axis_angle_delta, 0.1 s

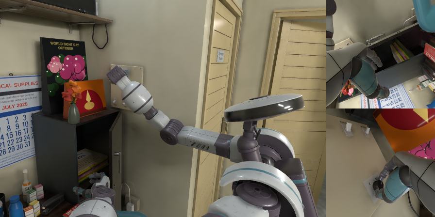R 961 -363 1544, 14 -95 27, 89 1 -46, 11, tips 21 33 153, 27 76 153, 9 54 82. L 748 176 1094, 98 0 -20, 0 100 1, 70, tips 21 -13 153, 30 -103 155, 6 -103 154. Camera 64 792 1678, 44 -86 -24, -88 -46 5

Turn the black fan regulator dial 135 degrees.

right position: 0.3 -0.1 -0.2; rotation: 0.23 -0.97 -0.09 16.7; gripper: 0.0; thumb: 0.5 3.2 -1.1; index: 0.2 -2.5 -1.0; middle: 0.0 0.0 -0.2
left position: 0.1 0.0 0.0; gripper: 7.1; thumb: 0.0 0.0 0.0; index: 0.0 0.1 0.0; middle: 0.0 0.1 0.0
